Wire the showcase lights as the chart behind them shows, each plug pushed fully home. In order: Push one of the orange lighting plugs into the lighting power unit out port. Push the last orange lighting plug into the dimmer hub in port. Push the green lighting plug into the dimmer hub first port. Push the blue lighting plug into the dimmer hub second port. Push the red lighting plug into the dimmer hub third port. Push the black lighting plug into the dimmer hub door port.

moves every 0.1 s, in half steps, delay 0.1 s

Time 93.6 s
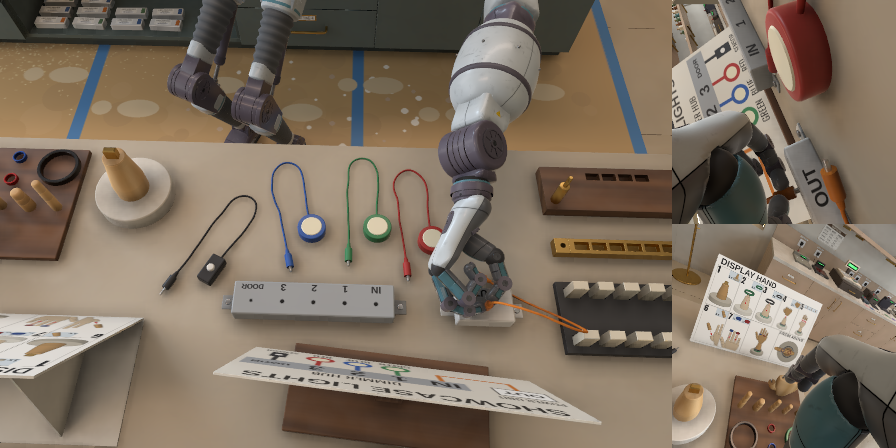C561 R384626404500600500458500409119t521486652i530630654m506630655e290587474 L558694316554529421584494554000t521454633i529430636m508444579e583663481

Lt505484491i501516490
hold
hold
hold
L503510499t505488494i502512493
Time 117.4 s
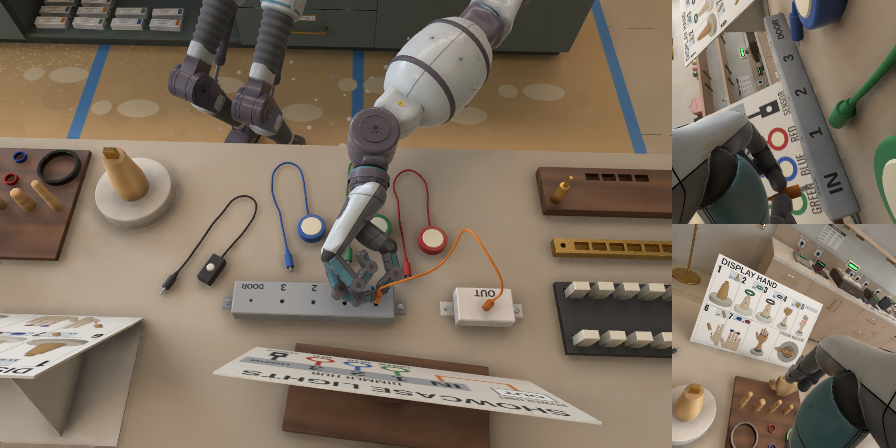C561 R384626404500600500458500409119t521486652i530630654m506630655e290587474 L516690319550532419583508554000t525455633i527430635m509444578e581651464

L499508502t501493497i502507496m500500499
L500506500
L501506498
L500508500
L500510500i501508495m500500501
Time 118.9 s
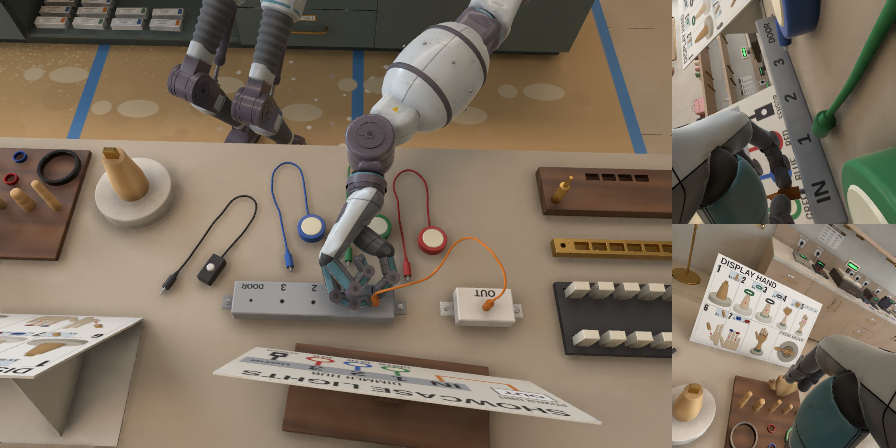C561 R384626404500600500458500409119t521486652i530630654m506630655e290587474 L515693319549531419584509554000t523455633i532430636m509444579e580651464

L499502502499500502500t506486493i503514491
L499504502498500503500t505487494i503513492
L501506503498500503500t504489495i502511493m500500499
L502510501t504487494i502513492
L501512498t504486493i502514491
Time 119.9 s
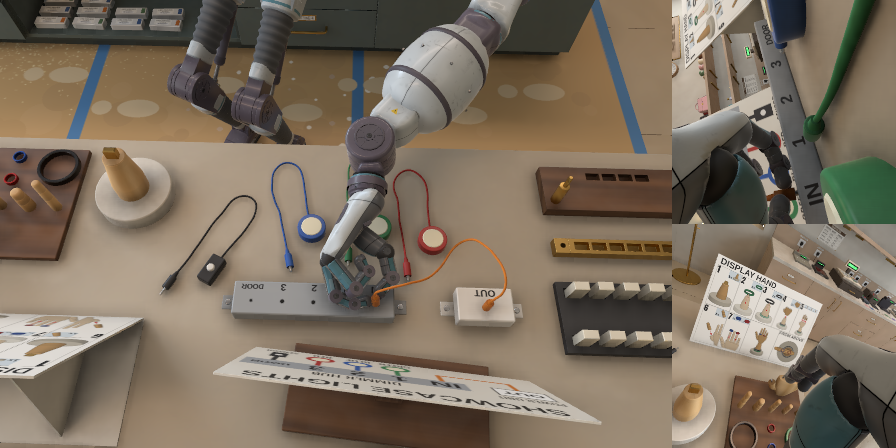C561 R384626404500600500458500409119t521486652i530630654m506630655e290587474 L515695319549531418583511554000t523455633i531430636m509444578e580652464

Li504515490
hold
hold
L500504500t504488494i503512493
L500502500t501496498i501504498
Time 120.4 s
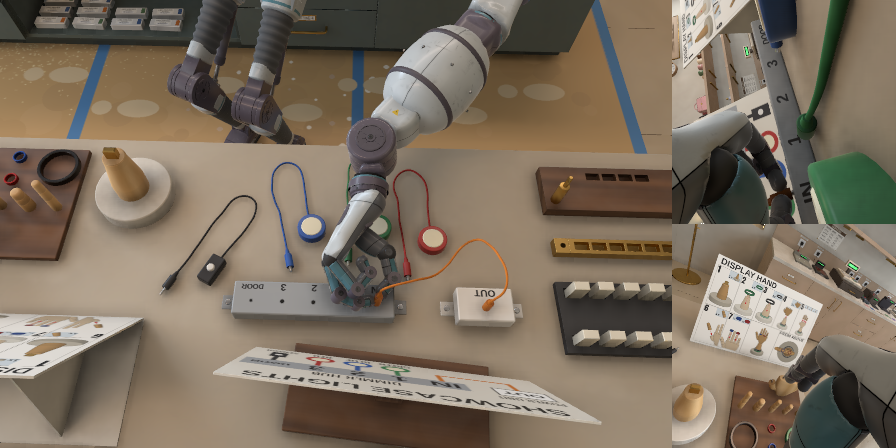C561 R384626404500600500458500409119t521486652i530630654m506630655e290587474 L516696319549531418583511554000t524456633i527430635m509444579e580652464

Lt500501500i499500500
L499502502i499499500
Lt500501500
L500498500t500502500i500498500
L500494500t500504500i500497500
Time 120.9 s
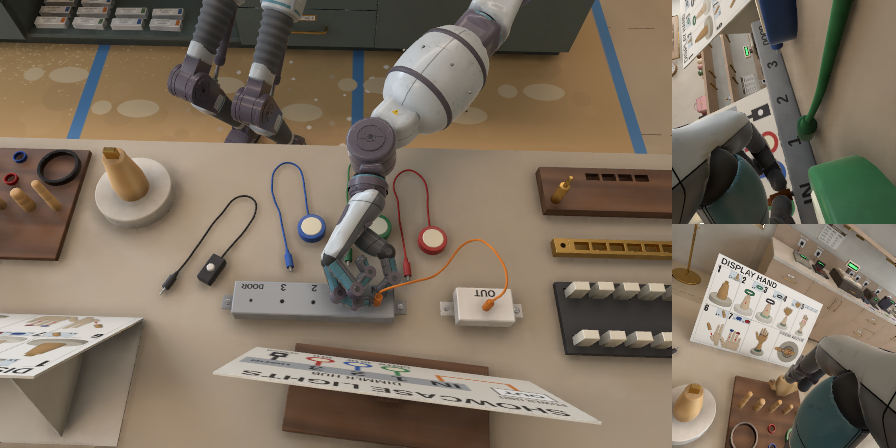C561 R384626404500600500458500409119t521486652i530630654m506630655e290587474 L515696320549531418583511554000t524457633i527429636m509444579e581652464

L500490500t500507500i499493500m500501504
L500488500t500507500i499492500m500500507
L500490500m500500507
L500494500t500502500m500500507
Lm500501506
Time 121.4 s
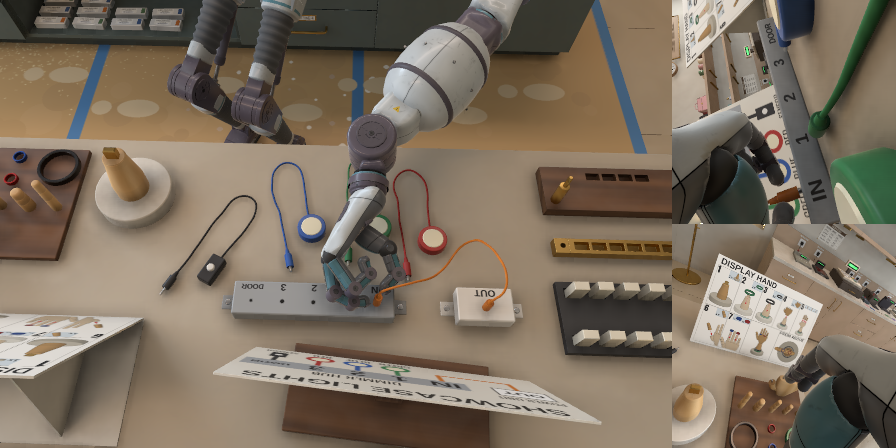C561 R384626404500600500458500409119t521486652i530630654m506630655e290587474 L515693320549531418583511554012t524465633i526420636m509445585e581652465

Lm500501505
Lm500500503
Lt500498500i500502500m500500502
L502496497t500495500i500505500
L503492495i500505500
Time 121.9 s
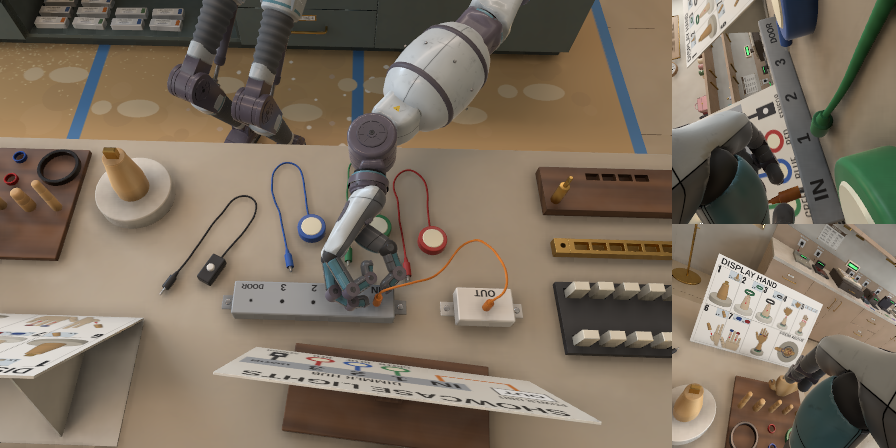C561 R384626404500600500458500409119t521486652i530630654m506630655e290587474 L515693320549531418583511554012t524465633i526419636m509446592e581652465

L503492495i501505500
L503494495i501505500
Lt500498500i501505500
L501498498t500497500i500505500
Lt500496500i500505500
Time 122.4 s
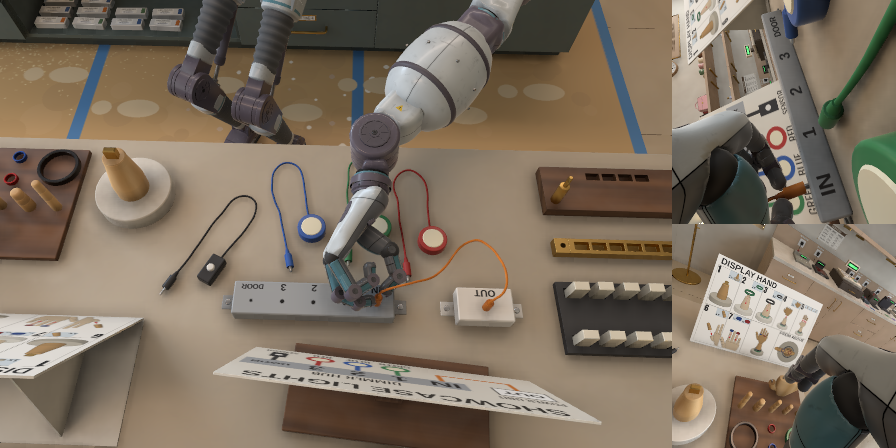C561 R384626404500600500458500409119t521486652i530630654m506630655e290587474 L516691318549531418583511554002t524460633i527428636m509446593e581652465

Lt500496500i500505500
Lt500501500i500501500
Lt501495497i501506496m500500498
L500504500t502489494i503511493m500501496
L498508499t502484492i503515490
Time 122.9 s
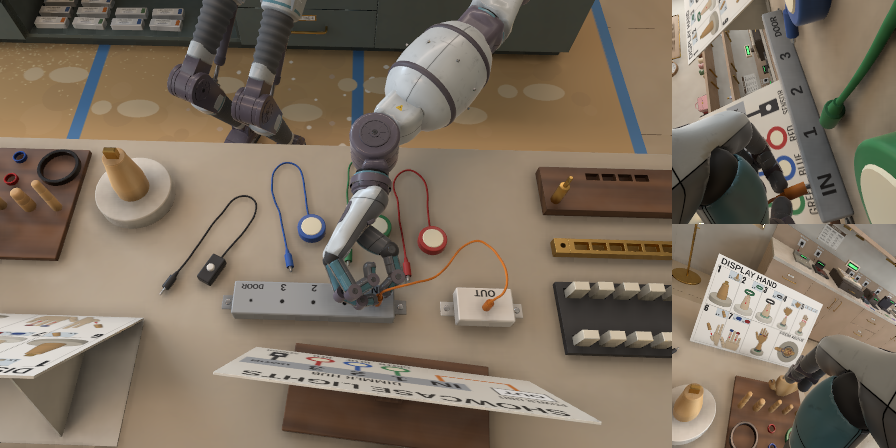C561 R384626404500600500458500409119t521486652i530630654m506630655e290587474 L516691318549531418583511554000t524457633i527432636m509446592e581652465

L498512499t502484492i503515491m500500496
L500518500m500500496
L502520501i502515492m500500496
L503522499t504484492m500500496
L504524498m500500496
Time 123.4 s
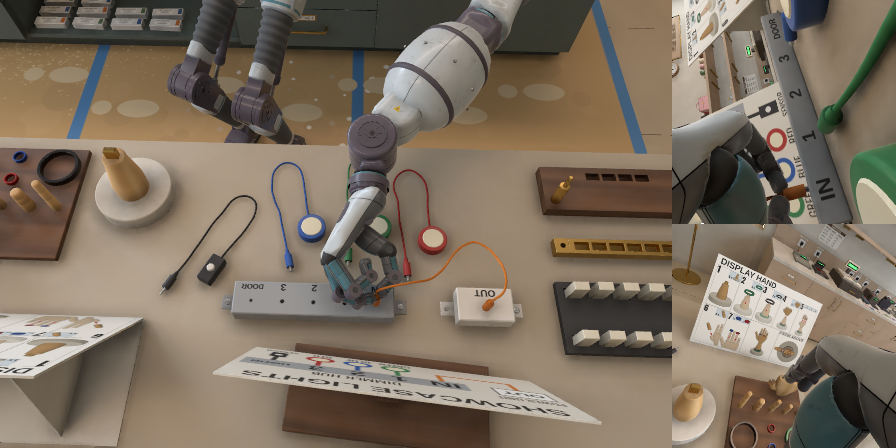C561 R384626404500600500458500409119t521486652i530630654m506630655e290587474 L515692318549531418583512554000t522455633i528433634m509446586e580651464

L505526499
Lm500499497
hold
hold
L504514500m500499498
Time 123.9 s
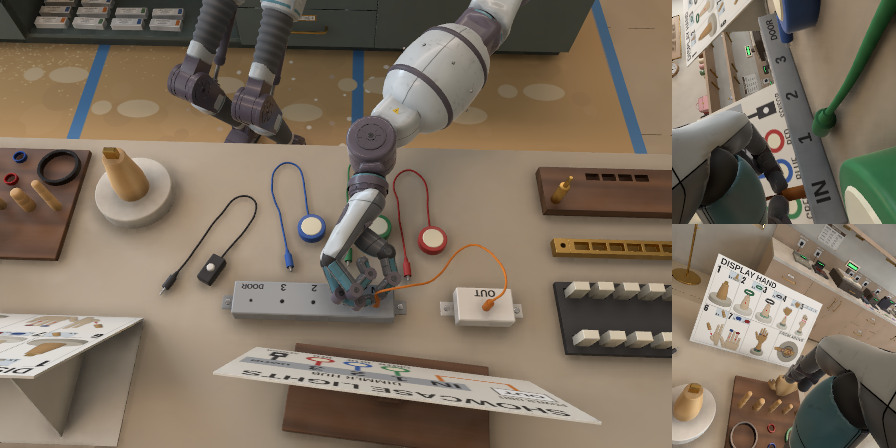C561 R384626405500600500458500409119t521486652i530630654m506630655e290587474 L515693318549531418583512554000t521455633i528433634m509445580e580651463

L503506499t505490495i502509495m500500502
L501504498t503501498i499496499m500500507
L500502500t502509501i498487501m500501513
Lt502510502i498485502m500501510
L500500500t502510502i498489501m500500506
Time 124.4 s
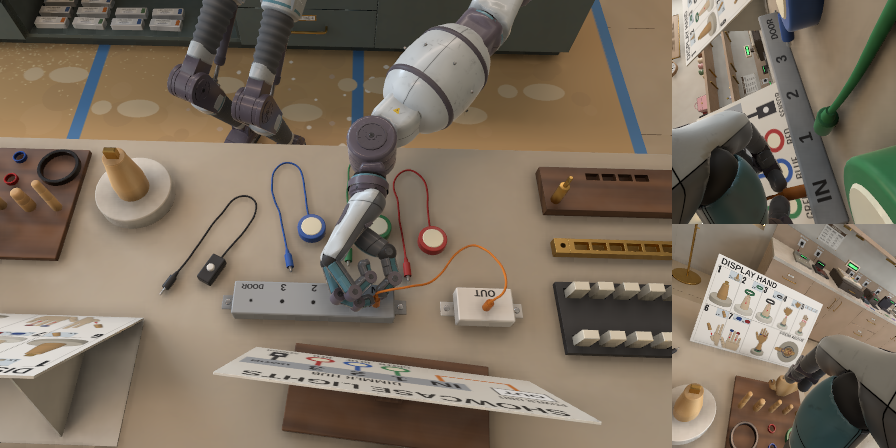C561 R384626404500600500458500409119t521486652i530630654m506630655e290587474 L515693318549531418583511554000t523458632i527428634m509446587e580651463

Lt501503500i500496500
L500498500t500500499
L500498500i500501500
L500498500
hold
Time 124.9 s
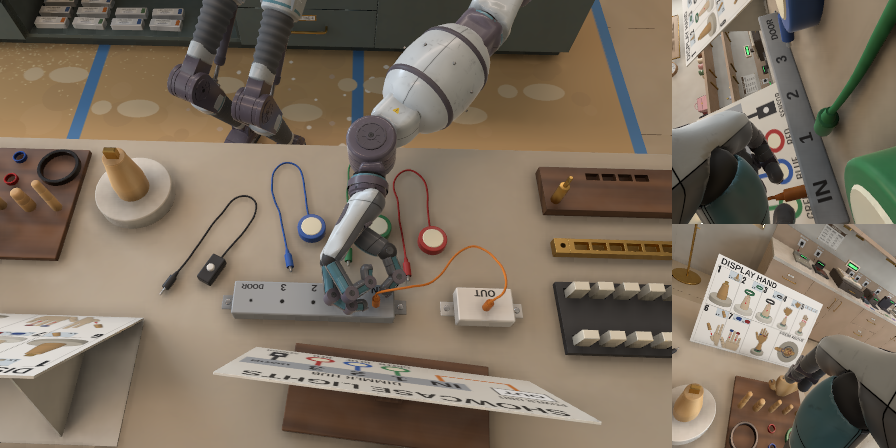C561 R384626404500600500458500409119t521486652i530630654m506630655e290587474 L515693318549531418583511554013t524465633i526418635m509446593e580651463

hold
L488496521t500502500i500498500
L477490540503500502500t500506500i499494500
L474486545517498510500t500509502i499491500
L476484542530498520500t500507501
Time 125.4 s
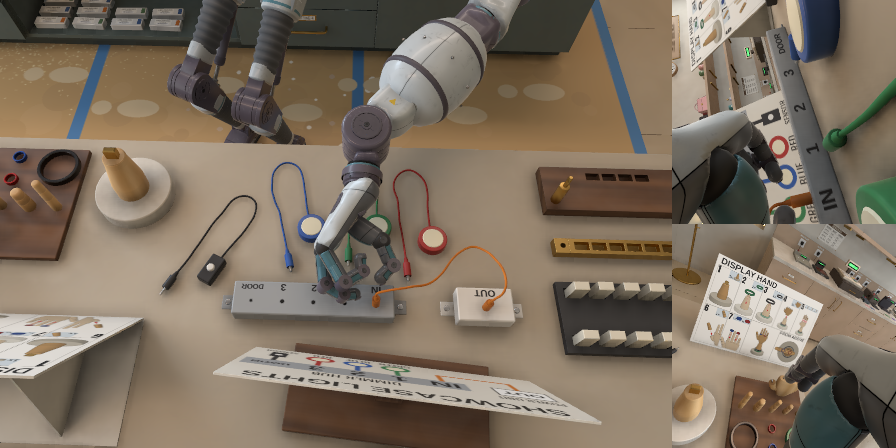C561 R384626404500600500458500409119t521486652i530630654m506630655e290587474 L512691323548534419583511555018t524469633i525415635m509446593e581653466

L476482537536496530500t500503500e503484506
L480482530533486540500t500501499e503486502
L486484524529476546500e500490496
L492488518525470549500e496500491
L493492517524466551500e498502492
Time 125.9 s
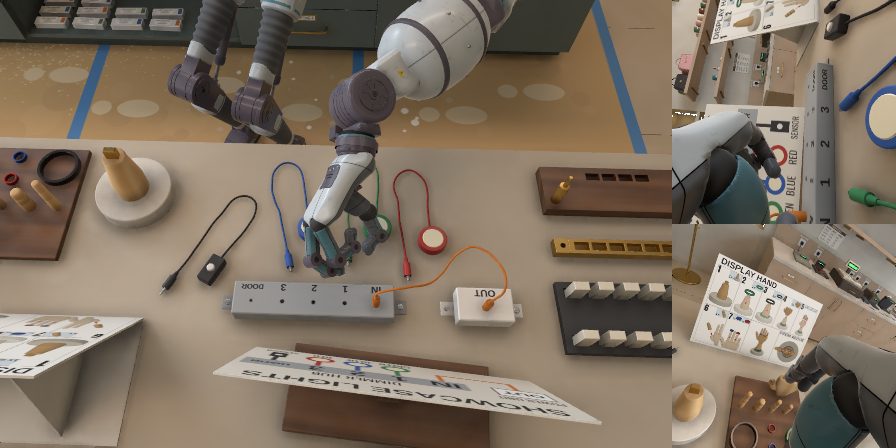C561 R384626404500600500458500409119t521486652i530630654m506630655e290587474 L507688333539569439570520568026t524474634i525409635m509446593e582650468

L494496518522464550500
L496500519521464547500
L496500519520462546500
L497504517518460545500
L497506517517458542500
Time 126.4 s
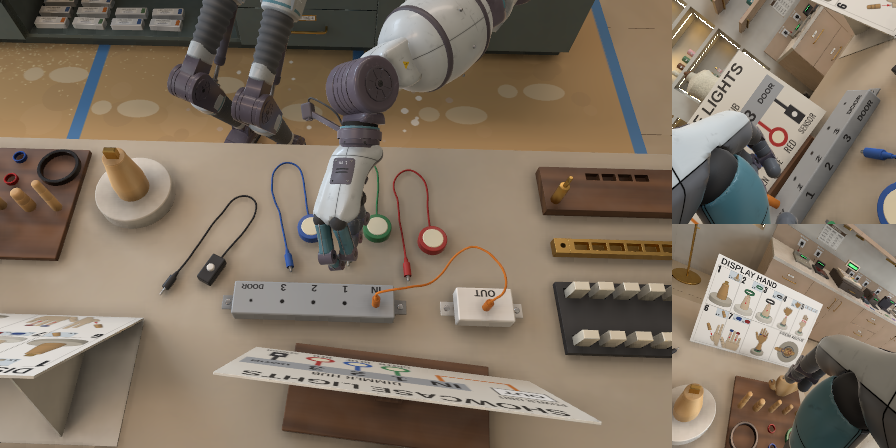C561 R384626404500600500458500409119t521486652i530630654m506630655e290587474 L505689339518592466530527591026t524474634i525409635m509446593e581651466

L498508520517456542500
L496508519517456542500
L496512519516454539500e501498498
L496514519515452538500e501494498
L496518519514452536500
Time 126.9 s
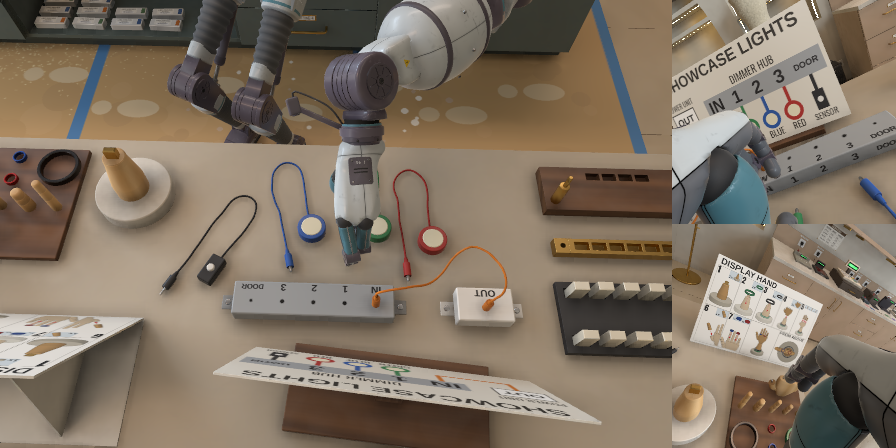C561 R384626404500600500458500409119t521486652i530630654m506630655e290587474 L503692345491598483481515597026t524474634i525409635m509446593e581653466

L497520517512450535500
L497522512510454531500
L497524510509460524500
L499524506506470517500
L498522503504482509500
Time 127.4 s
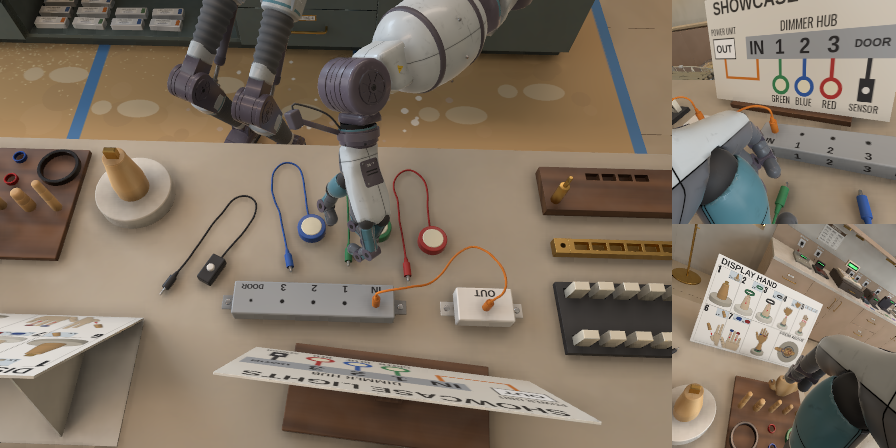C561 R384626404500600500458500409119t521486652i530630654m506630655e290587474 L501697349469594484441495581026t524474634i525409635m509446593e581653465

L499518502504492505500
hold
L500502500500500500500
hold
hold
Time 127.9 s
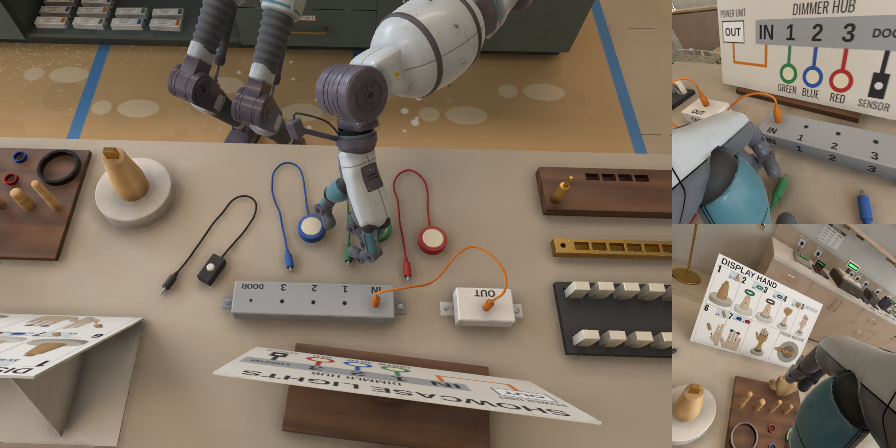C561 R384626404500600500458500409119t521486652i530630654m506630655e290587474 L501700349467593484437491577026t524474634i525409635m509446593e580653464

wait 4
L509508489t500497500i500503500
L516518479t500497499i500503499m500500499
L516522479t500499500i500501500m499500500
L512522486t500499499i500502499
L506520494t501495499i501505499m500500497
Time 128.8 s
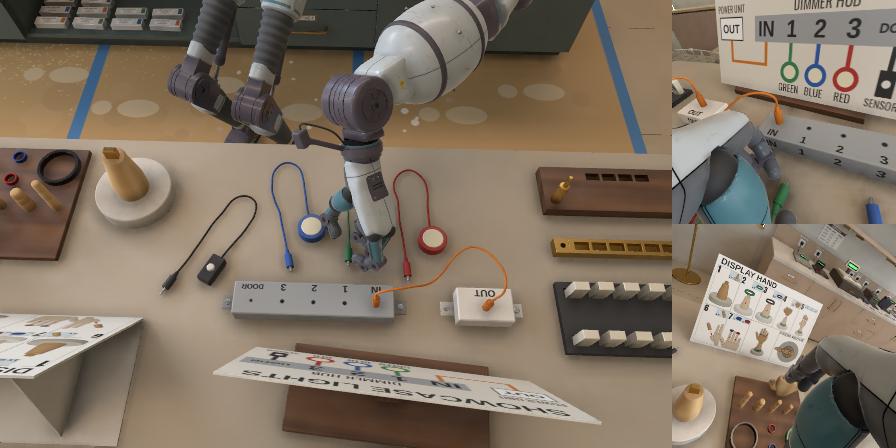C561 R384626404500600500458500409119t521486652i530630654m506630655e290587474 L503703346467593484437491577022t524472633i525412635m509446592e580653464

L503518499t500501500i500501500m501500500
L500514500t500501501m500500501
L500510500m500500502
L500506500
Li500499501
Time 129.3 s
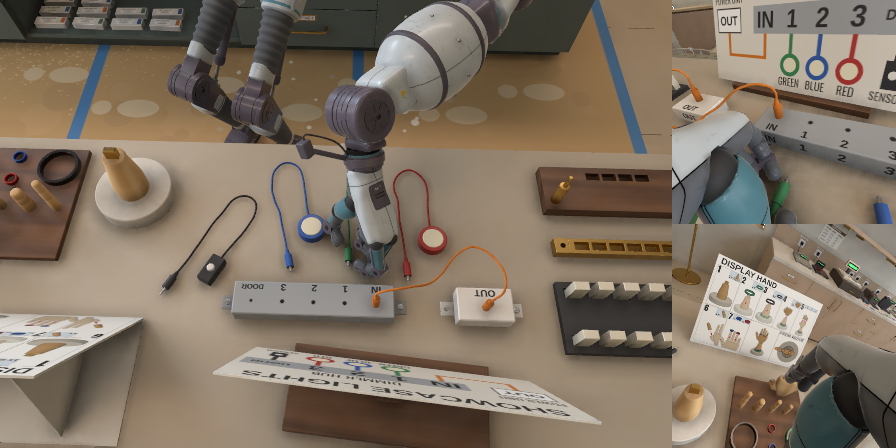C561 R384626404500600500458500409119t521486652i530630654m506630655e290587474 L504707345467593484437491577021t524471634i525414634m508446593e580653464

hold
Li500498501
Lt500498500i500500501
Lt500495500i500504501
hold
Lt500496500i500504501
Li501505500
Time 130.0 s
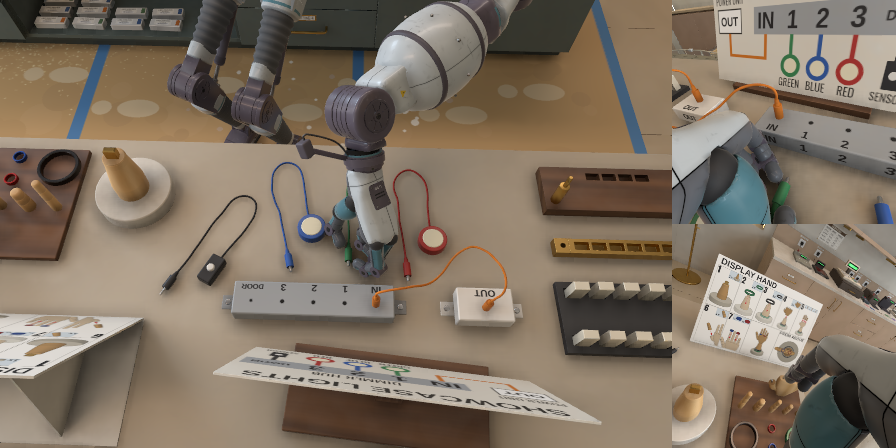C561 R384626404500600500458500409119t521486652i530630654m506630655e290587474 L504707345467593483437492577015t524467634i526417635m509446593e580653464

hold
Lt500498499i501505500
Lt500497500i500504501
Lt500497500i500504501
Lt500497500i500504501
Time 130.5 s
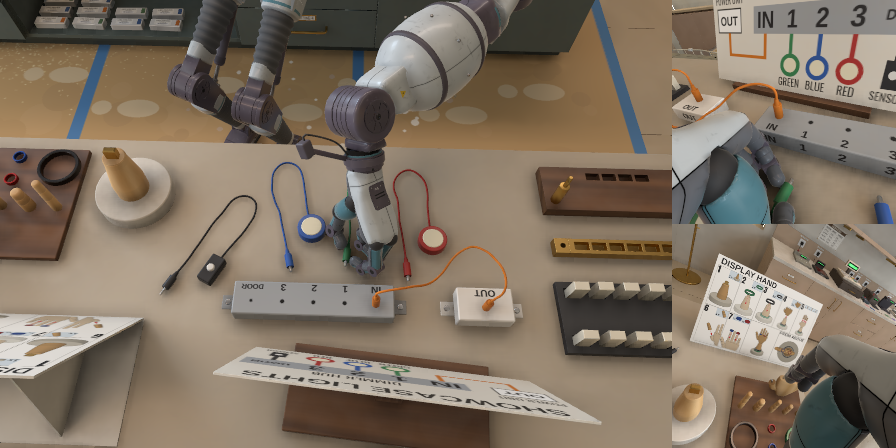C561 R384626404500600500458500409119t521486652i530630654m506630655e290587474 L504707345467593483437492577008t524463634i527423635m509446593e580653464

Lt500500499i500501499
Lt500495497i501506497m500500497
Lt501491496i502509496m500501496
Lt501490497i502509497m500500496
Lt500495499i500504499m500500496
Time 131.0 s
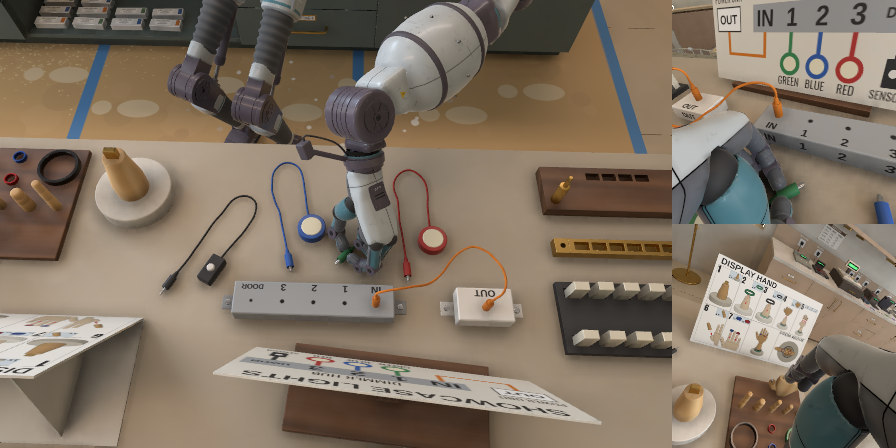C561 R384626404500600500458500409119t521486652i530630654m506630655e290587474 L504708345467593484437491577000t525458631i528430633m509446590e580653464

Lt500499500i499501500m500500496
Li500502500m500500496
Lt501497500i501503499m500500496
Lm500500496
L500500500t501495499i501505498m500500496
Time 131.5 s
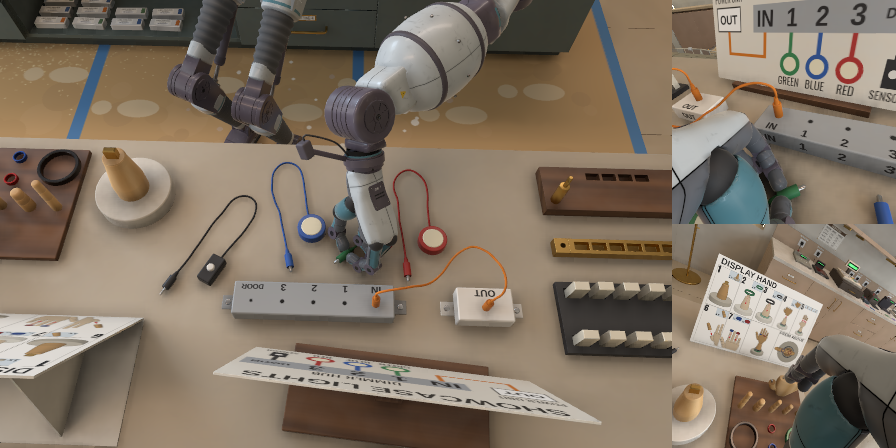C561 R384626404500600500458500409119t521486652i530630654m506630655e290587474 L504707345467593484437491577000t524458632i528430634m509446583e580653464

L500492500t501491497i501508496m500499497
L501478498i501509496m500499498
L500462496499508495500t501495498i501506497m500499498
L498452492495520488500t501495498
L497444485492534477500e500488496
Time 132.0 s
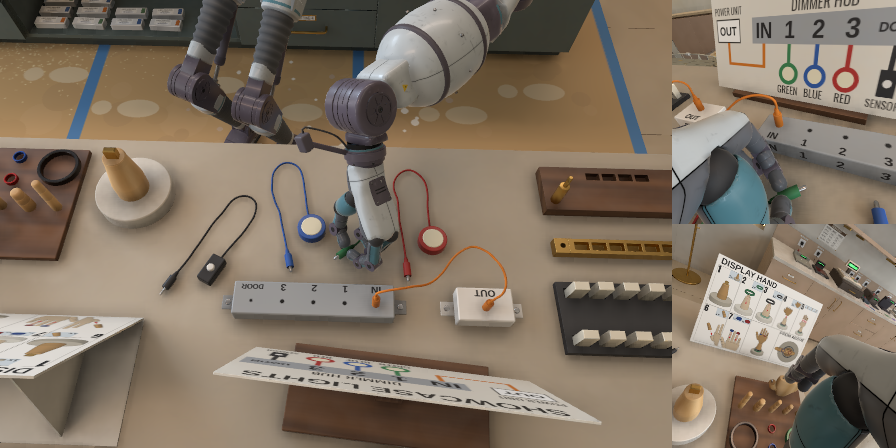C561 R384626404500600500458500409119t521486652i530630654m506630655e290587474 L504702345469594484440494580000t524457632i528431635m509445579e580653464

L498444480490544469500e500484493
L498448476489548463500t501494497i501507496
L497454473486550460500t501492497i501508496
L495462472485548459500t502491496i502510495
L495468472485546459500t502489495i502511494
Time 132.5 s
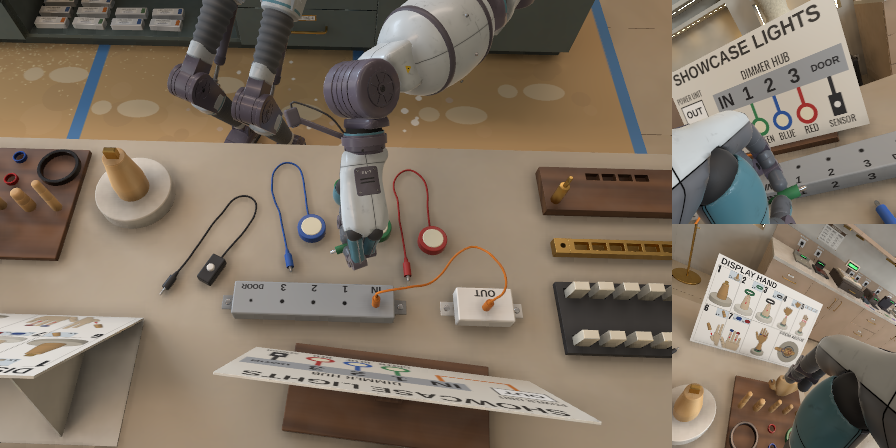C561 R384626404500600500458500409119t521486652i530630654m506630655e290587474 L504688338493598482480516597000t524457632i527431635m509444578e580650461

L495472472486544457500t502487494i502513492
L495476472484544456500t502486493i502514491
L495482472483542453500
L495488472481540452500t502484493i502516491
L494492474482538451500
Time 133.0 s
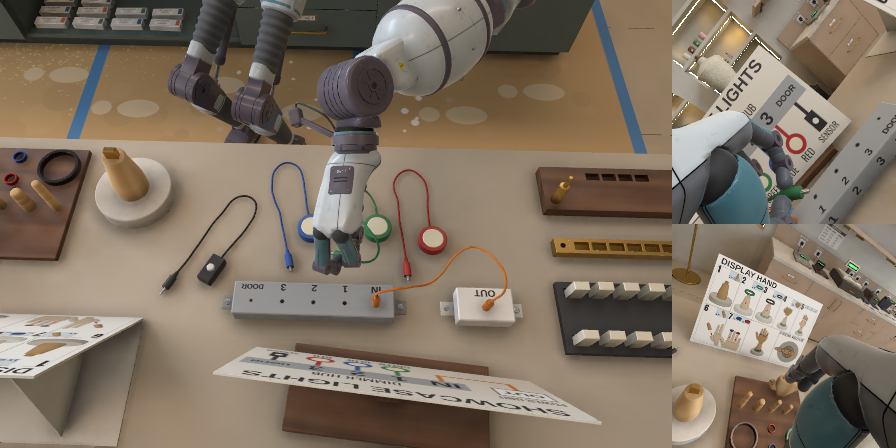C561 R384626404500600500458500409119t521486652i530630654m506630655e290587474 L504681330524591465530528591000t524457633i535433634m509444578e579647458

L496498475481536450500
L495502476479536449500
L495506476479534449500
L494512478480530447500
L495520481479528449500
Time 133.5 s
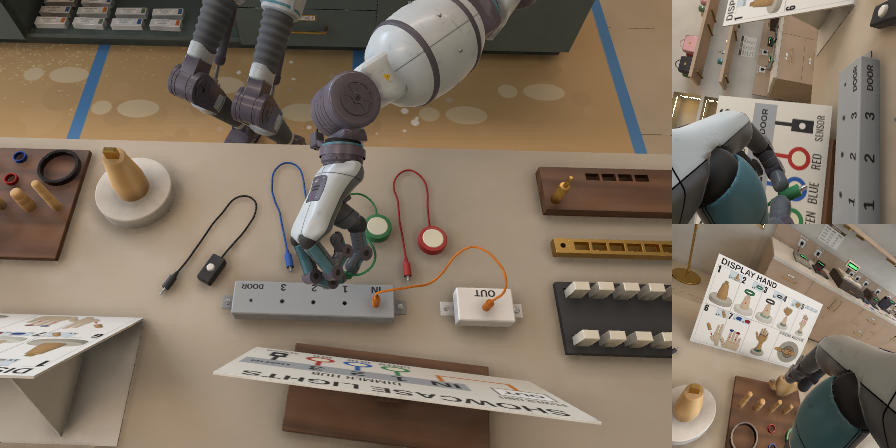C561 R384626404500600500458500409119t521486652i530630654m506630655e290587474 L504681322546564438569518570000t523456633i529431636m509444578e578645455

L495522488480524454500t505485493i502514491
L498522492484518463500t503487494i501513493
L498520496491512476500t502490496i502509495m500499499
L499516497494506487500t501491497i502508496
L500510500497502494500
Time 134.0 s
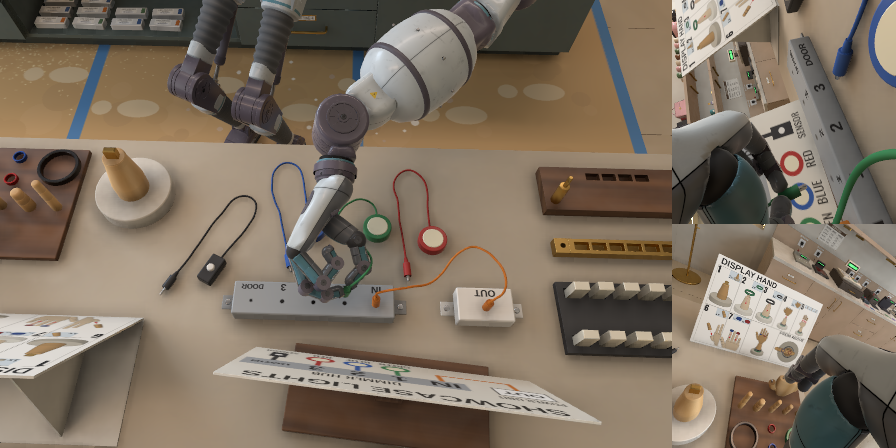C561 R384626404500600500458500409119t521486652i530630654m506630655e290587474 L503685319551538423583501555000t524457633i527431636m509444578e577645454

Lm500500501
hold
hold
hold
L497510501500500496500
L496522502501500491500
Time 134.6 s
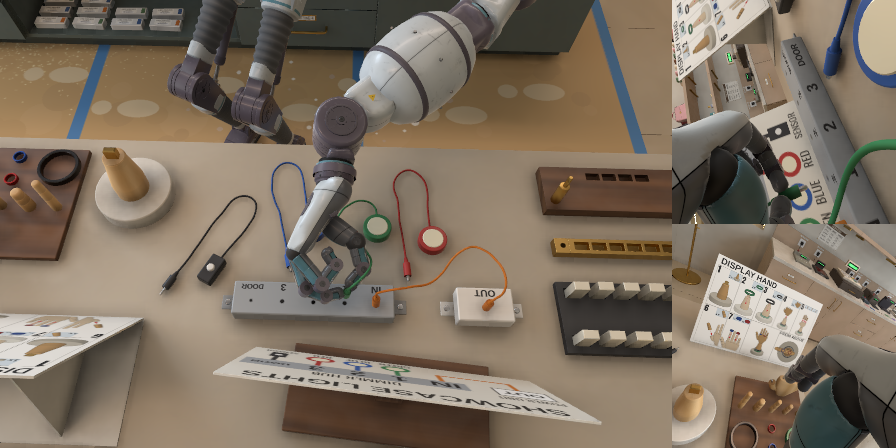C561 R384626404500600500458500409119t521486652i530630654m506630655e290587474 L503686319551536422584500555000t524456634i528431636m509444579e577644454

L496526502502500492500
L498524503
L499514502501500498500
L500510500
L498508499
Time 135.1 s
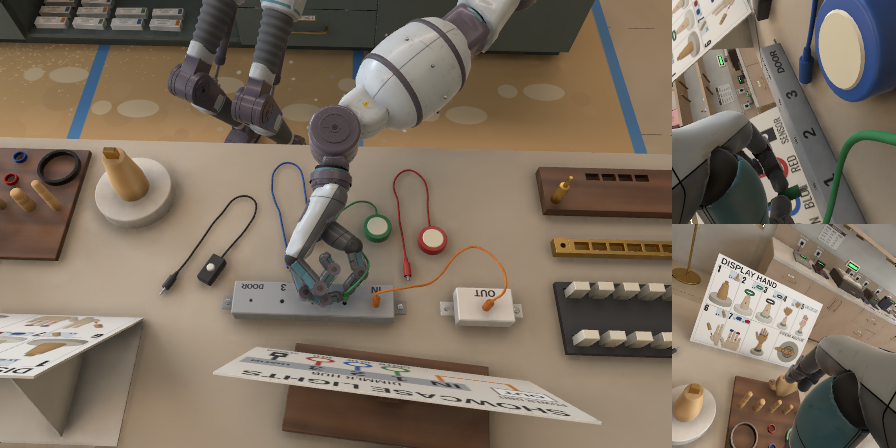C561 R384626404500600500458500409119t521486652i530630654m506630655e290587474 L503691319553534422583495555000t524456634i528431636m509444579e576643452

L498506499
L500506500
L500506500
L500508500t502490496i501510495
L502510501t503489495i502511494
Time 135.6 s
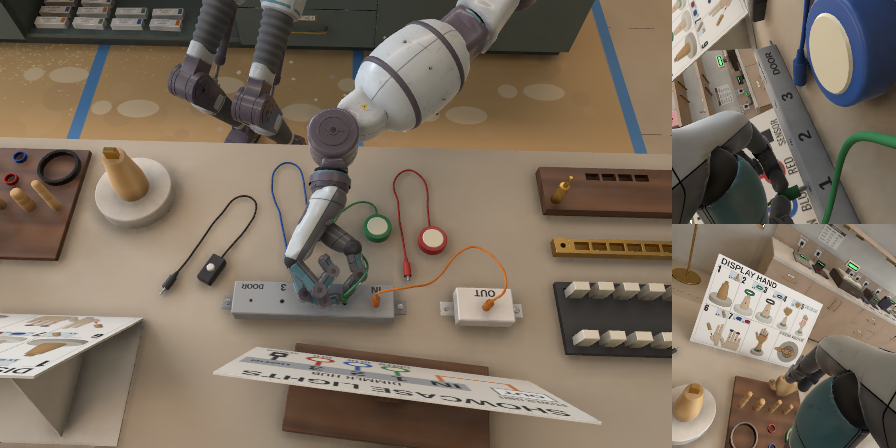C561 R384626404500600500458500409119t521486652i530630654m506630655e290587474 L502692319553534422584495555000t523456634i528431636m509444579e576643451

L502510501500500500500t503487494i502513493
Lt503486493i502515491
Lt504484492i502516490
Lt504483491i501518489
hold
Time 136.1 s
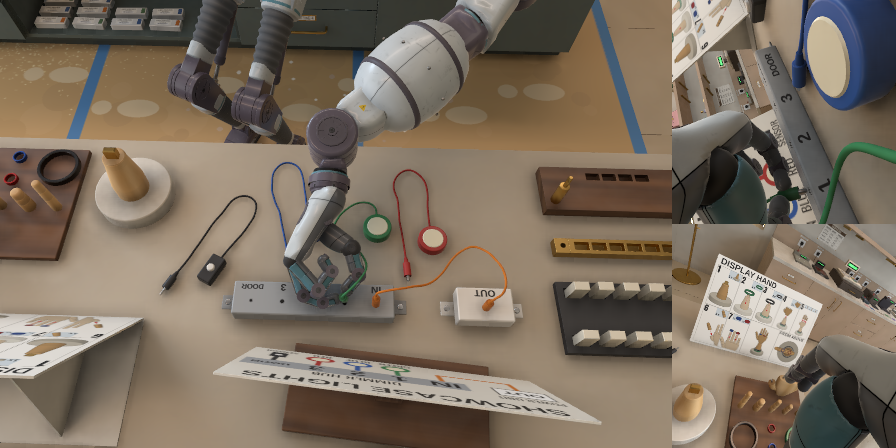C561 R384626404500600500458500409119t521486652i530630654m506630655e290587474 L502693319553534422584495555000t521455634i532431637m509444579e576643451

Lt506482491
hold
hold
L501504498498500503500
L501504498497500505500
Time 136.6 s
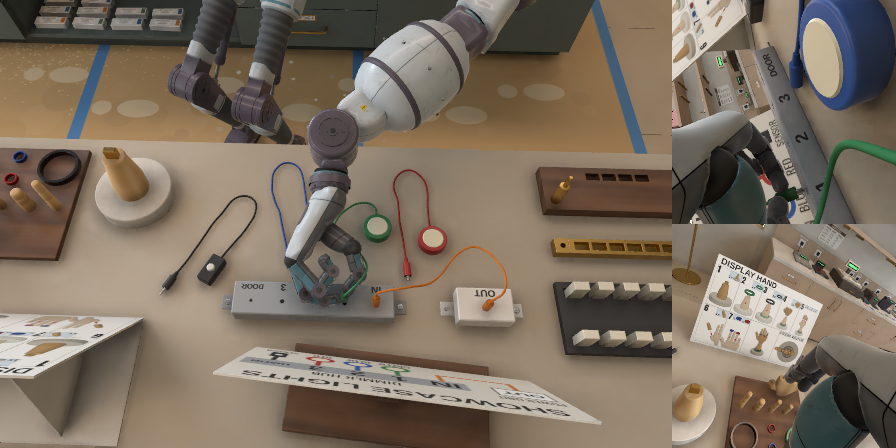C561 R384626404500600500458500409119t521486652i530630654m506630655e290587474 L502693319553534422584495555000t520455634i528431637m509444579e576643451

L502506501
L502506501499500502500
L501508498
L500508496
L500510496
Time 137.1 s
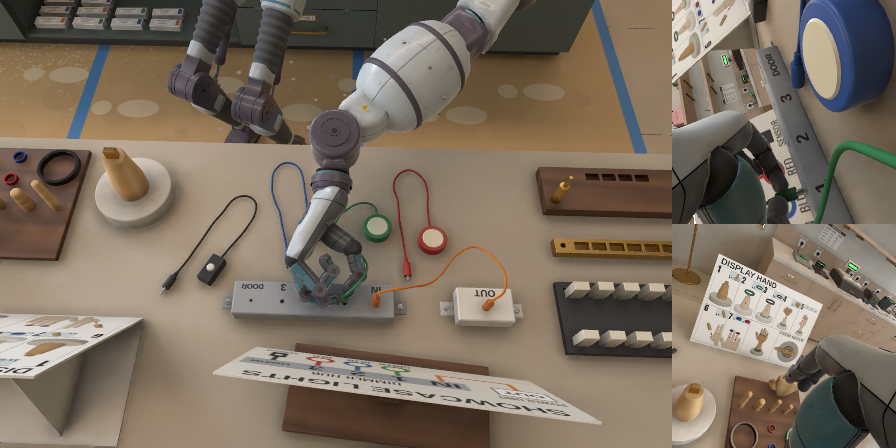C561 R384626404500600500458500409119t521486652i530630654m506630655e290587474 L502693319552534422584498555000t520455634i528431637m509444579e576644452

L501510498
L502510501
hold
hold
L502510501
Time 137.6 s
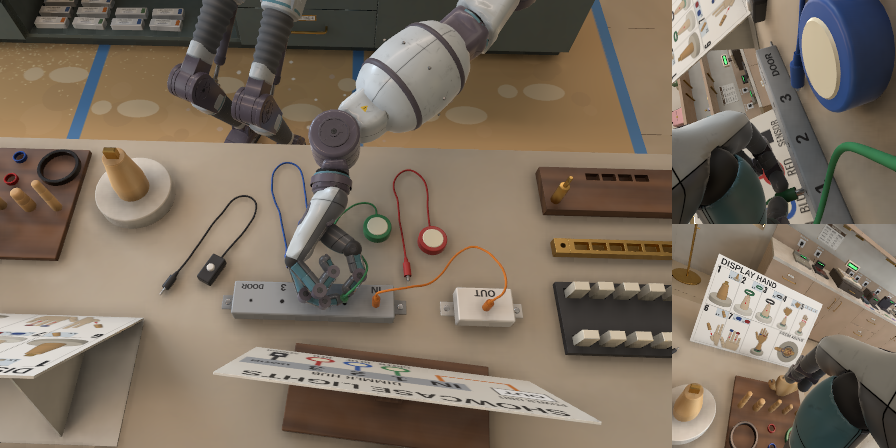C561 R384626404500600500458500409119t521486652i530630654m506630655e290587474 L502693319552534422584498555000t520455634i528431637m509444579e576644452

L503508502
L502510504
L502512504
L503512499
L500512496
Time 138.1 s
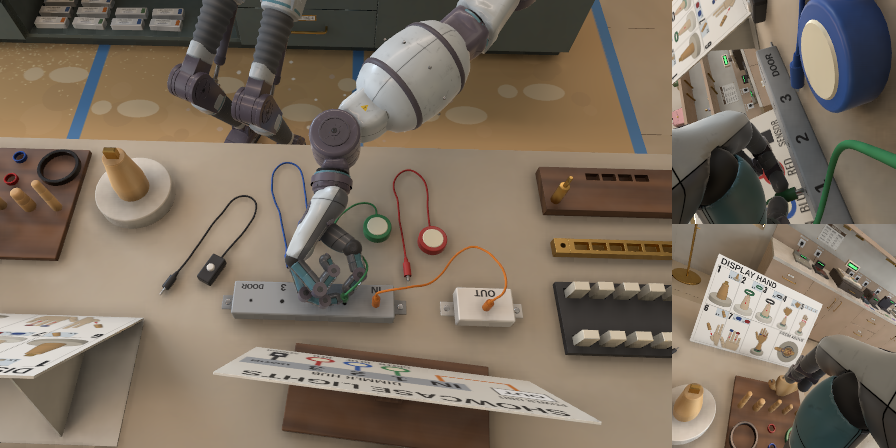C561 R384626404500600500458500409119t521486652i530630654m506630655e290587474 L502693320552534421584498555000t520455634i528431637m509444579e576644452

L501514498
L502514501
L503514502
hold
hold
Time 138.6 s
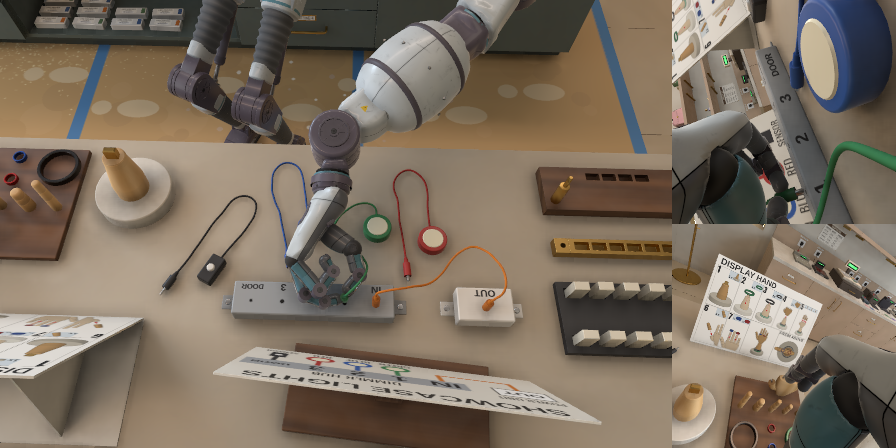C561 R384626404500600500458500409119t521486652i530630654m506630655e290587474 L502693319552534422584498555000t519455634i528431637m509444579e576644452

hold
hold
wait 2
L502512501
L503510502
L502510504500500500500
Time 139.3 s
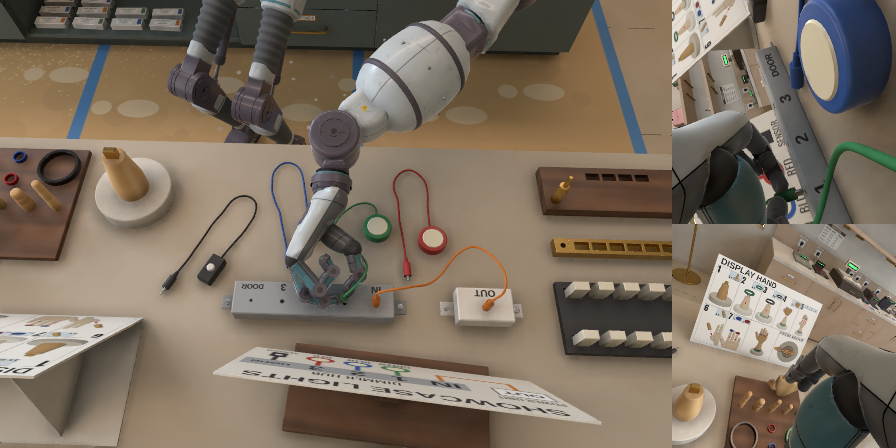C561 R384626404500600500458500409119t521486652i530630654m506630655e290587474 L502693320552534422584498555000t519455634i528431637m509444579e576644452

hold
L503512499
L505514496
L503514499
hold
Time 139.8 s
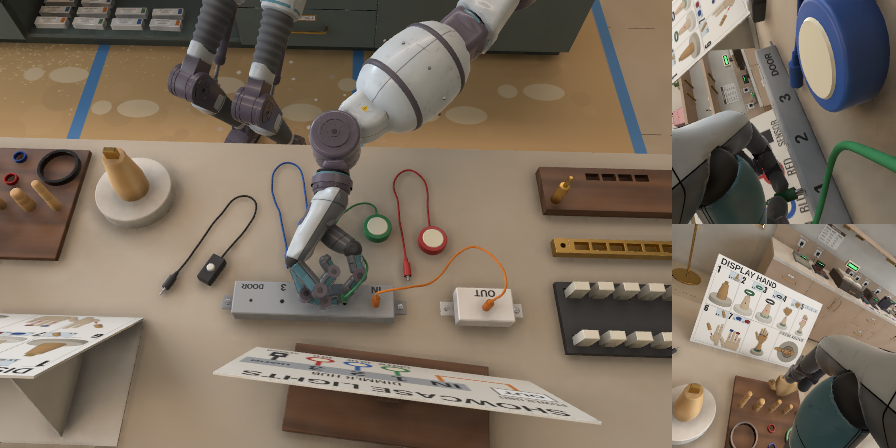C561 R384626404500600500458500409119t521486652i530630654m506630655e290587474 L502693319552534421584498555000t519455634i528431637m509444579e576644452

L503514502
hold
hold
L502512501
L502510501
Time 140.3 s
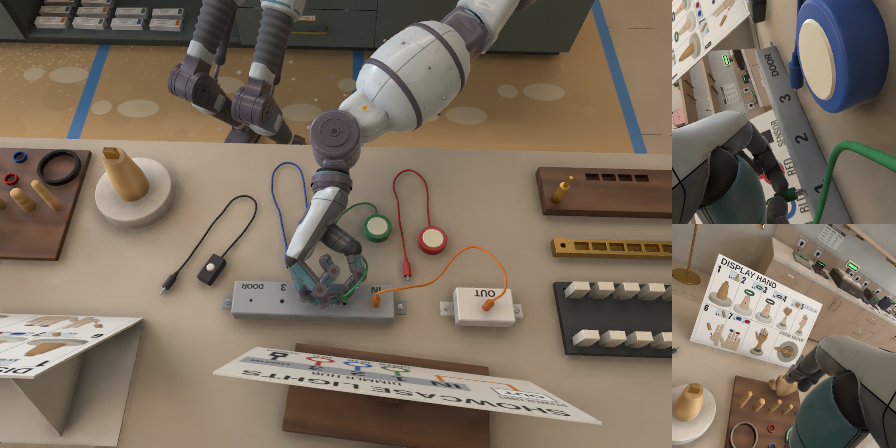C561 R384626404500600500458500409119t521486652i530630654m506630655e290587474 L502693319552533421584498555000t519455634i528431637m509444579e576644452

L503510502
L504510505
L502512501
L500514496
L501514498
